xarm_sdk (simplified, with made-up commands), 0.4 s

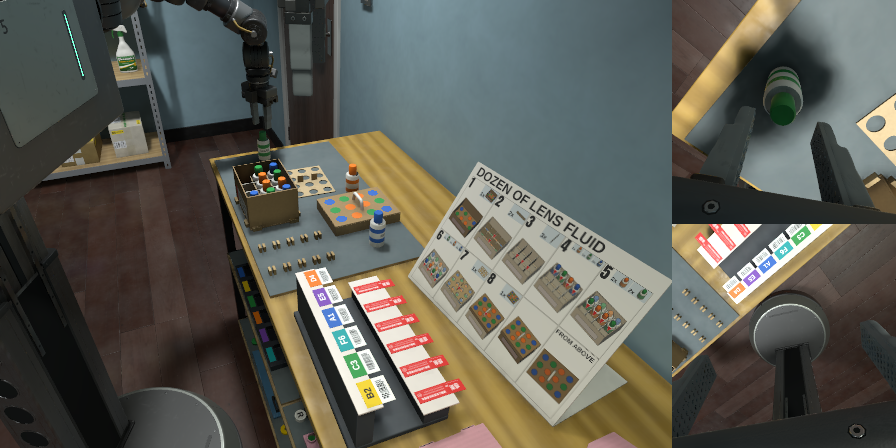R 521 -82 562, 0 0 -100, 0 -100 0, 110. L 245 741 134, 0 0 -100, 83 -55 0, 44. Base. Camera 599 -632 730, -7 81 -58, 100 9 1
right.set_servo_cartesian([520.5, -81.9, 562.5, 179.9, 0.0, 0.0])
right.set_gripper_position(850)
left.set_servo_cartesian([245.3, 740.6, 134.2, -179.9, 0.2, 56.6])
left.set_gripper_position(339)
base.move(0.0, 0.0, 0.0)

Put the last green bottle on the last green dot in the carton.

right.set_servo_cartesian([520.7, -82.2, 562.4, 179.9, 0.0, 0.0])
left.set_servo_cartesian([244.2, 740.1, 102.3, -179.9, 0.1, 56.6])
left.set_gripper_position(261)
